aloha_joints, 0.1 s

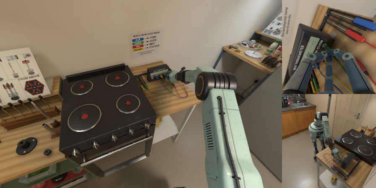R joints 13 57 64 86 24 77, 799 -91 51, 77 22 -60, -58 -17 -80, 0, tips 0 -5 146, 7 4 147, -7 4 147. Torso joints 278. Base. Camera 51 203 668, 68 -6 -73, -9 -100 0
[0.226, 1.000, 1.113, 1.505, 0.416, 1.340, 0.00, 0.000, -0.005, 0.146, 0.007, 0.004, 0.147, -0.007, 0.004, 0.147, 0.278, 0.000, 0.000, 0.000]

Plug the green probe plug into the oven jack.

[0.219, 1.018, 1.068, 1.451, 0.412, 1.405, 0.03, 0.000, 0.006, 0.140, -0.010, -0.006, 0.135, 0.010, -0.006, 0.135, 0.278, 0.000, 0.000, 0.000]
